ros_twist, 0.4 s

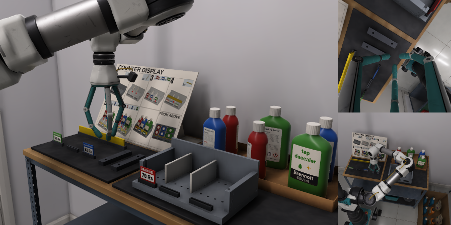R 450 -110 919, -2 -1 -100, -100 -4 2, 28, tips 0 -21 199, 18 10 200, -18 11 200. Base. Camera -121 -873 1232, 72 65 -26, 67 -74 0

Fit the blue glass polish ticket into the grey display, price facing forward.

twist: {linear: {x: 0.028, y: 0.225, z: -0.049}, angular: {x: -0.01, y: -0.04, z: -0.02}}
gripper: {position: 0.028}
thumb: {thumb_x: 0.000, thumb_y: 0.000, thumb_z: 0.000}
index: {index_x: 0.000, index_y: 0.000, index_z: 0.000}
middle: {middle_x: 0.000, middle_y: 0.000, middle_z: 0.000}
cmd_vel: {linear: {x: 0.000, y: 0.000}, angular: {z: 0.000}}
